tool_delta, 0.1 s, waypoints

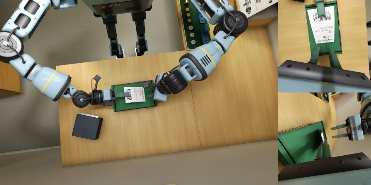R -64 819 97, 90 42 13, 41 -91 6, 0. L 55 822 110, -35 93 -6, 19 13 97, 32. Base. Camera 1827, 0 99 13, 100 0 0

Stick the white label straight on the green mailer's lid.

R500465501500498501501 L527490534500499500500 B500500500
